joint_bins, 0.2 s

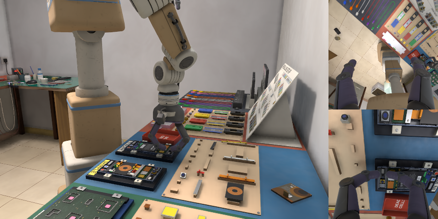R joints -1 63 -52 105 -43 -39 -36, 148 -394 824, 0 0 -100, -72 69 0, 13, tips 0 -15 130, 0 14 131. L joints 133 1 -116 81 -73 47 -103, 397 99 1287, 0 0 -100, 0 -100 0, 126, tips 0 75 146, 0 -74 147. Torso joints 685. Base. Camera -168 -1044 1145, 41 88 -26, 91 -42 0

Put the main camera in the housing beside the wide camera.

104 156 130 133 175 163 106 27 128 128 128 128 128 128 128 128 128 128 128 128 128 255 128 128 128 128 128 128 128 128 128 128
